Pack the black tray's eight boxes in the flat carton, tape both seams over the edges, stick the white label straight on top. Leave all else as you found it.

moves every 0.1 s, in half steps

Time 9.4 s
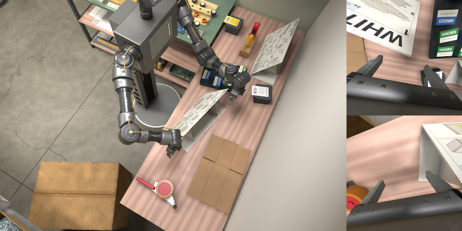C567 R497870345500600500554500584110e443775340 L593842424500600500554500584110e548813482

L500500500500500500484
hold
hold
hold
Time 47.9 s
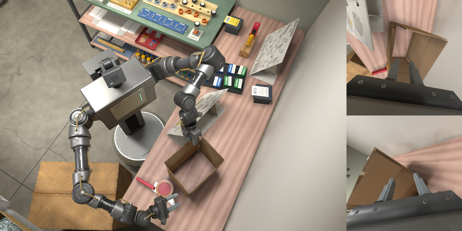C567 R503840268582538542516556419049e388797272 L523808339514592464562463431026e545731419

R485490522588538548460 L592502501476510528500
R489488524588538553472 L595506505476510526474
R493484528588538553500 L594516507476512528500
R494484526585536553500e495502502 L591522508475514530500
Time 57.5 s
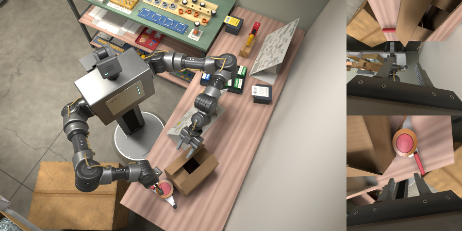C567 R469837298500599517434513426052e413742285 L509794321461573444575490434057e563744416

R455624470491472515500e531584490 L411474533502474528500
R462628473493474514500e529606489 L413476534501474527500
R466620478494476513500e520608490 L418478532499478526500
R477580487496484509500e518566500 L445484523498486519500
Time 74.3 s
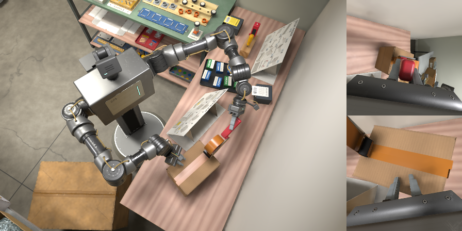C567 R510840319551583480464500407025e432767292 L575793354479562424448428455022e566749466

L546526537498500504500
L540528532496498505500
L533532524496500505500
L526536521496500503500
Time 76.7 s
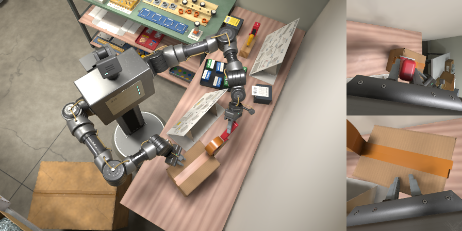C567 R510840319551583480464500407025e432767292 L573801351491574433437444446023e567746459

R502464501 L526478525492498507500
R498436499 L531454541496496505500e489494541
R493422501501502498500 L517430548500496500500
R487406499504504497500e478414499 L490408540502494501500
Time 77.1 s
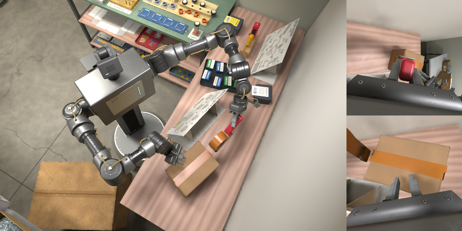C567 R511829318552583480463501407025e431761292 L578792359491573433439442446022e565745465

R480398495504504495500e471404500 L465404523503492504500
R477388492505506494500e463406498 L436410499503490508500
R477392492507506494500e456412499 L416426476505488513500
R476394489510508494500e452410504 L401450458504484520500
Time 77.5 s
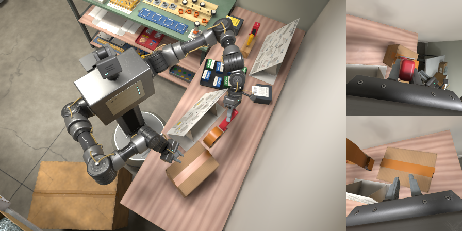C567 R507809317554582481460506409025e425743292 L566777358491575434446441440022e562738466

R474394485511512494500 L397468447504482524500
R467396485513516495500 L393482441503482526500
R464396483518518495500e440442496 L393490436504482529500e494464433
R457402480522524495500e428434499 L394498434505482531500
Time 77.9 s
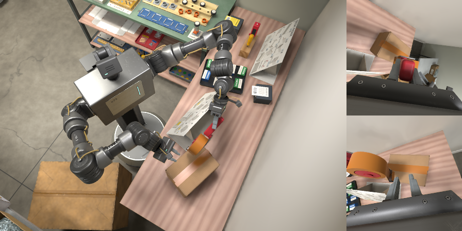C567 R501789314555582484451516414025e414730291 L546774347487576436464436432022e561731455

R452406475528530493513e423438499 L396506434504480533500
R444414474534540494500 L396512434506478534500
R441422470542546495532e423468490 L396516434504476537500
R439440469549554499500e428480488 L398522434507476541500
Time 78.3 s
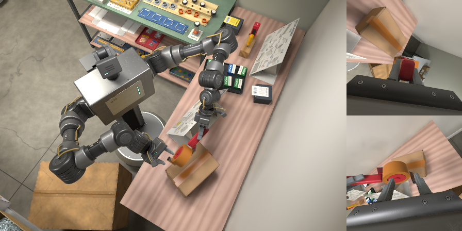C567 R492775310555583487435533432052e400720291 L529777336482575437486434426022e560726440

R442458468553558501500e431482492 L404526437508476544500
R448478473554562503500e442490492 L409530439510474545500
R456490477554564503500e452502489 L415532442509472546500
R462502482555564506500e468516483 L420536449511472547500
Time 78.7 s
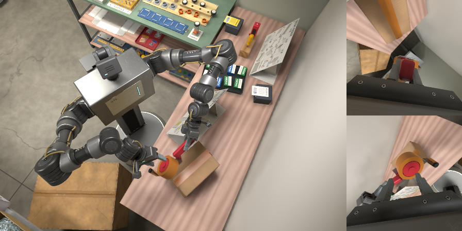C567 R480769304551586497415550484058e388718289 L509784323471573438521441422022e558728424

R468512487553564510500 L426538454511474547500
R476522491551564513500e486516487 L436540459511474547500
R481528493549564514500e489510490 L444542465512472550500
R488532497548564516500e496514489 L452540471512472550500
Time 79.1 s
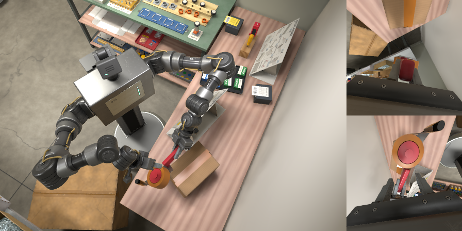C567 R476772302546589505415543530058e385721286 L498791316462569438546457423022e558735412

R492534503546562515500 L456538477513474548500
R501544507540554514500 L463532480512480541500
R512556508532542513495 L472524485509484533500
R524570511518524509500 L485512491
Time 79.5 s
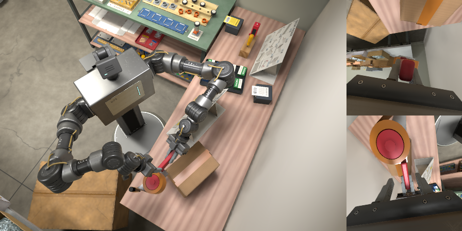C567 R476780303541590514429522567058e387727283 L491797312454564438566479428022e559745406

R531578514507510503484
R534576516 L499496502496500503500
R533572515500500500497
R527564513
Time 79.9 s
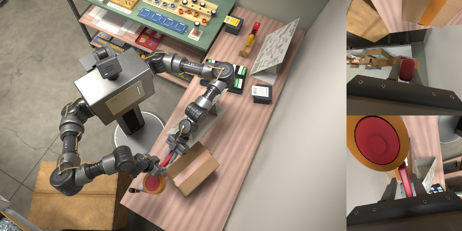C567 R482795305540590515432519571040e394736281 L490798312453563438568481429022e559746405

R522554510500500500497e524526496
R516536508
R509522504498500499463
R505510504
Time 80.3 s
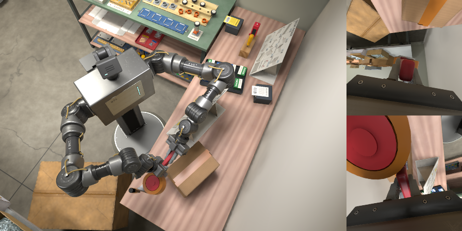C567 R486803307540590515432519571022e399739280 L490799312454563438568481429022e559746405

hold
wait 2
R500500500500500500500
R500500500
L497494501494502504500
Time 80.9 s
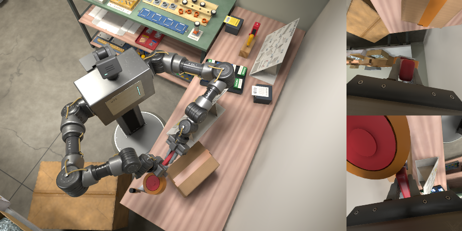C567 R486803307540590515432519571022e398740280 L490799312454564438568481429022e559746405

hold
hold
hold
L496496500499500502525
hold
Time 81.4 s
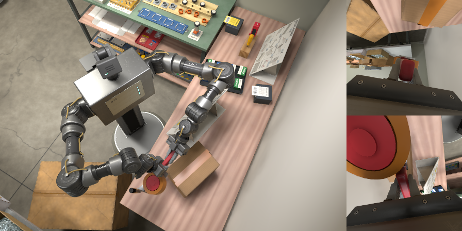C567 R486803307540590515432519571022e398740280 L490799312454563438568481429022e559746405

hold
hold
hold
hold
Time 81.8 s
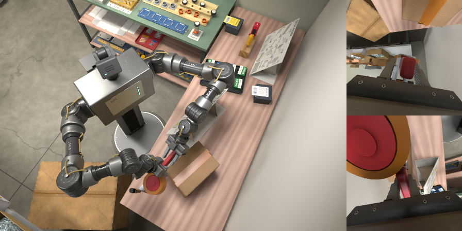C567 R486804307541590516432518571022e398741280 L490798311453563438568481429047e559746405

L501500503
hold
L506490511
L518474528
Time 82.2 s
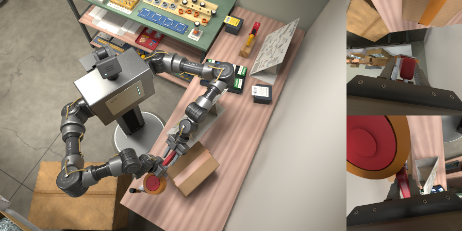C567 R486804307541590516432518571022e398740280 L490798312453563438568481429047e559746406

L535452547
L545438563e518466584
R491510505495498502500 L559450568495506497500e522480594
R478534509491492505500 L572482563487514494500
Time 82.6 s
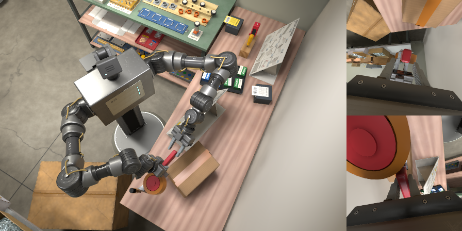C567 R486804307541590516432518571022e398741280 L497789320453562438568481429047e563742420

R463560513488486507500 L591522552482520487500
R455582516487484509500 L608552547481522480500
R452592522487482509500 L616566544481524474478
R450594527489480510500 L616574544481526471500e512540568
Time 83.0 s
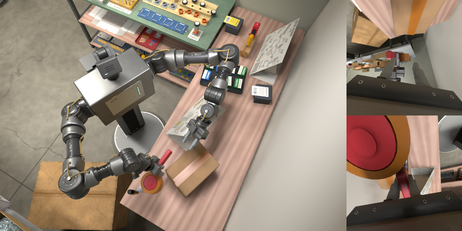C567 R480816309536592513426520564022e398747278 L514794330451560437557467425047e569751436

R448594531489478510500e513538495 L611580541480528468460
R452594532492478512500e519536498 L608586538480530466460
R454594536494478513500e523544498 L604594533479532464500
R459594536497478512500e523554498 L599602529478534463500
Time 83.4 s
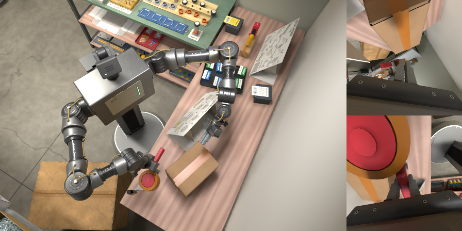C567 R471834315528595513416518551022e400755276 L535809337451561438533447422004e570757445

R461594537497476512500e525558499 L587610521474536461500
R462596538499472513500e530556503 L575618515472540460500
R463596540498468514500e540562510 L559626506470542460500
R464598538497464516500 L547632500468544460500
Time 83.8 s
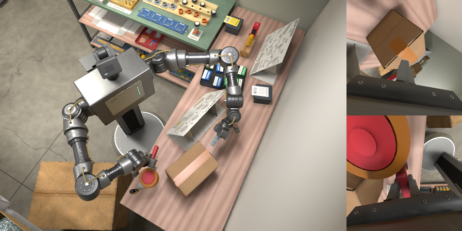C567 R463855324517597518406510533022e406767277 L553833341451563439495429430000e571765443

R470594535497464516500 L532628493466544464500
R476594528495464515500 L522624491467542467500
R482590520495472511500e547554527 L511594490474532475500
R489586510495484506500e531548519 L504552495485518484500
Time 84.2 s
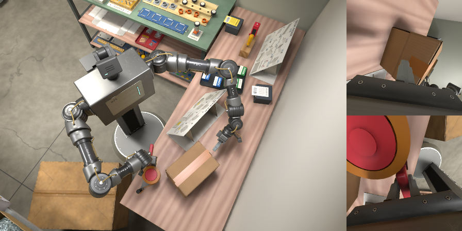C567 R458874330503598519401501511022e414780281 L558856339448561440463421452000e571777433

R495572502e516546514 L501512498
R496556500
R497536501
R498524499
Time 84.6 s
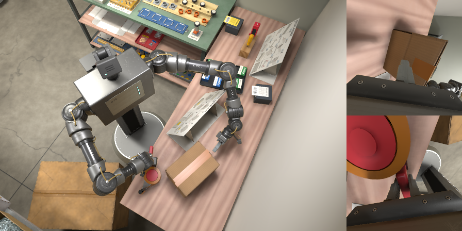C567 R457886330501598518400500509022e416788283 L558858339448561440459421455000e570778432

R501512498498500499528
hold
R500502500
hold
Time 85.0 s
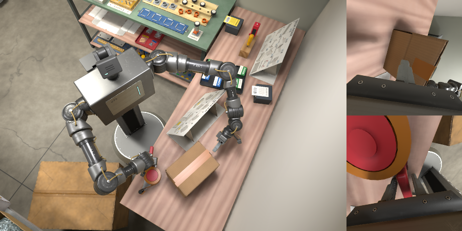C567 R457887330502599517400500509039e416789283 L558858339448561440460421455000e570778432

hold
hold
L500500500
hold
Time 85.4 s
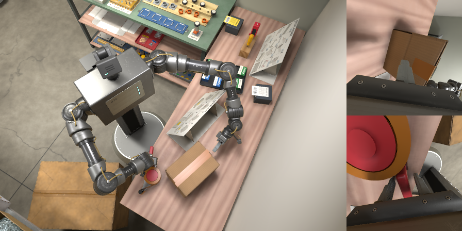C567 R457887330502598517400500509050e416789283 L558858339448561440460421454000e570778432

hold
hold
R500450500 L499498502
R500402500503502499500 L499498506
R505366498508510493500 L498498508500502500500
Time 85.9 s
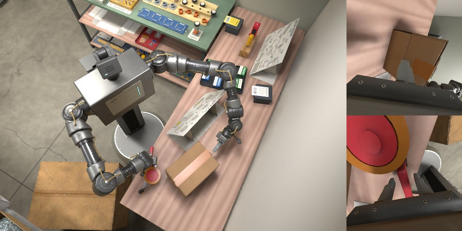C567 R457883330502598518400500509050e415783281 L558858339448561440460421454000e571778433

R505364498513518486500e443414466 L498498508
R510366489520524481500e414424462 L497496505500502500500
R515368478525528479500e398436463 L497496505500502500500
R523380460531532477500e385460468 L496500505
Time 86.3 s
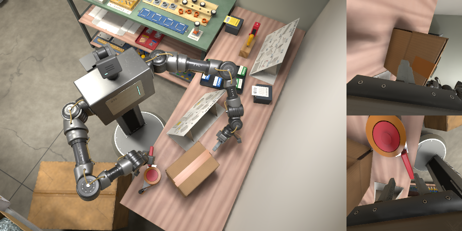C567 R459857329514596525403508521050e401769275 L558858341447561441459421455000e571778433

R534388443534534474510e377476471 L496498500
R545406424540534472500 L495500497
R552426408542534471540 L495500496497500501500
R560454396546534473500 L495502496
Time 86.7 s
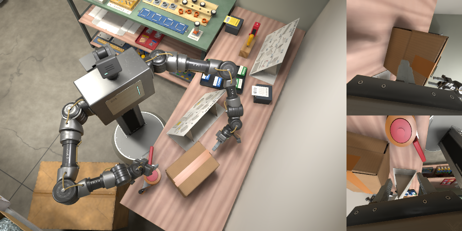C567 R467836315539582542413517547074e380768271 L557857341447561441459420456000e571778433

R565480391549532472500 L498502495
R568510393550528473500 L499500493500498500500
R567534399549526472500 L499500493499498502500
R567560414548522474500 L496500494499496502500
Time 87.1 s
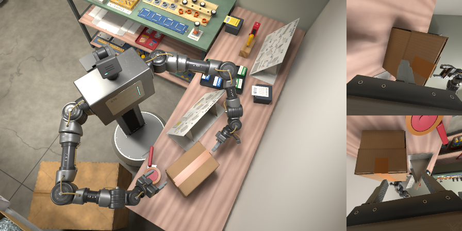C567 R477834297558561554425514565090e375781271 L557858340447560440459420456000e571779433

R565580433548520474500 L496502494
R561598456548516474500 L498502495
R552600474544512477500 L498502495499498502500
R535574488529508485500
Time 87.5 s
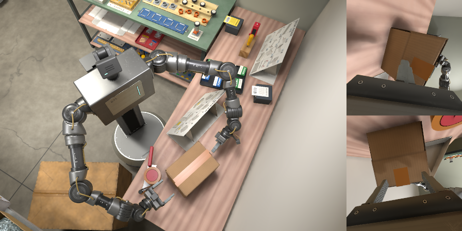C567 R490851284574528561436502576090e385803277 L556858338448559439461419456000e570779433

hold
R504506502
hold
hold
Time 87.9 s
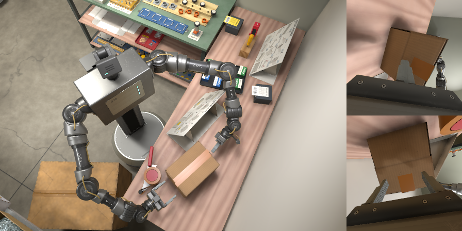C567 R491856284576523561437500578090e389808280 L556858338448559438462419456000e570780433

hold
hold
R502500501
hold
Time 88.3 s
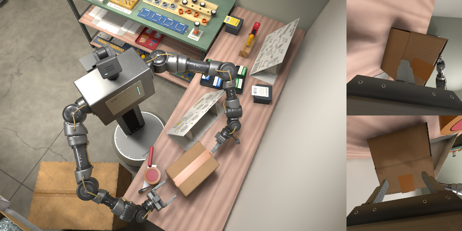C567 R492856284576523561437500578090e389808280 L556858338448559438462419455000e570780433

hold
hold
R517510515501498498500 L489508490
R535516530 L476516480500498500500
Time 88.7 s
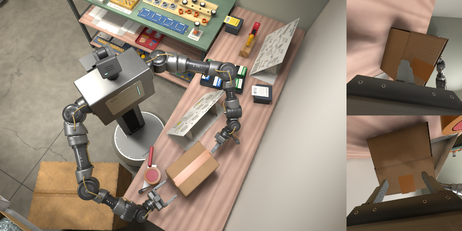C567 R493857285575522562437500577090e390808280 L555859337448559438462419455000e570780433

R542516537 L466516473
R537508529 L471510473
R524504520 L476502480
R512498512498500499500 L487496490
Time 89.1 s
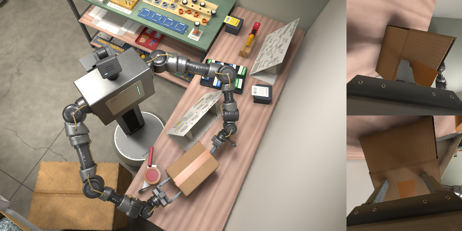C567 R499858289576522562437500577090e395811282 L551860334449559438462419455000e570782429

R511476514493498492500 L489474490
R514450513483498481500 L492450489
R513430515471498468500 L494430490
R512426517462498458500e464480483 L493424492e504454506
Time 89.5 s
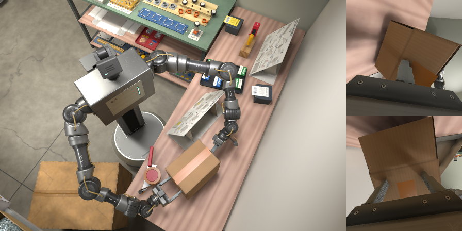C567 R500852289578521560437514577090e391809280 L552854333449560438462420454000e570778431

R512434517458498454500 L493432492499504502500e501460503
R515446516457496451500 L494444490e500468500
R515460516456496453500 L495460491
R516470517454494452500 L495468491
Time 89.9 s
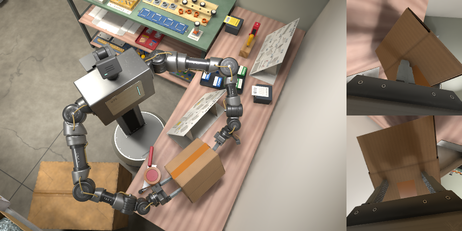C567 R500841290583512555449556565090e385807278 L553843334448560439461420454000e571771433

R516476518454494452500 L494474493
R514480518454494452500 L494476490497504501500
R514484518455494455500 L494482490
R515488516454494456500 L494486490
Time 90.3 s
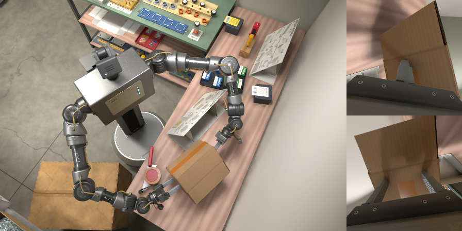C567 R501837290584504555468585542090e385808279 L554840334448560439460420455000e571769433

R516496517452494455500 L495492491
R516498518452494455500 L495496491
R516502518452494457500 L495500491
R515504516451492459500 L493502492498504504500
